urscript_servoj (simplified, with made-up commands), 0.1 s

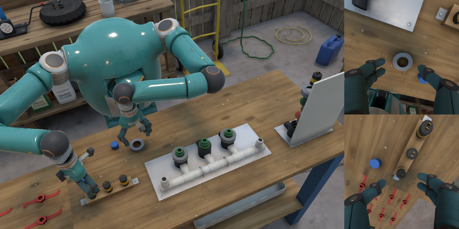R joints 87 71 -54 105 92 -97 23, 490 -251 946, 1 0 -100, 86 51 1, 67, tips 0 -43 145, 12 41 147, -12 42 146. L joints 103 32 -67 114 -90 95 28, 347 -33 922, -2 -1 -100, 26 -97 0, 70, tips 0 44 146, 12 -43 147, -12 -43 146. Torso joints 433. Base. Camera 1011 -71 1725, -65 19 -73, 37 93 -9
right: servoj([1.5201, 1.2441, -0.9438, 1.8320, 1.6035, -1.6938, 0.4030])
right: rq_move(120)
right: set_thumb([0.000, -0.043, 0.145])
right: set_index([0.012, 0.041, 0.147])
right: set_middle([-0.012, 0.042, 0.146])
left: servoj([1.7931, 0.5568, -1.1764, 1.9846, -1.5706, 1.6595, 0.4933])
left: rq_move(113)
left: set_thumb([0.000, 0.044, 0.146])
left: set_index([0.012, -0.043, 0.147])
left: set_middle([-0.012, -0.043, 0.146])
set_torso([0.433])
set_base([0.000, 0.000, 0.0000])

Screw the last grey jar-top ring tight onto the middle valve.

right: servoj([1.5124, 1.2428, -0.9462, 1.8284, 1.5969, -1.6859, 0.3801])
right: set_thumb([0.000, -0.042, 0.145])
right: set_index([0.012, 0.042, 0.147])
right: set_middle([-0.012, 0.041, 0.146])
left: servoj([1.7650, 0.5374, -1.2088, 1.9796, -1.6168, 1.6362, 0.5839])
left: rq_move(114)
left: set_index([0.012, -0.044, 0.147])
set_base([0.000, 0.000, -0.0001])
